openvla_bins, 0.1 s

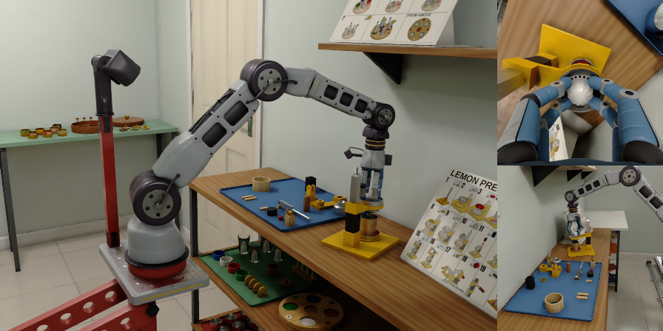R 375 93 1500, -3 97 25, 40 -22 89, 22, tips 19 -19 147, 18 19 147, -18 21 147, -18 -21 147. Base. Camera 1449, 1 -96 -26

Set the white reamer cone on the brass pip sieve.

128 128 128 128 128 128 46 128 128 128 128 128 128 128 128 128 128 128 128 128 128 128
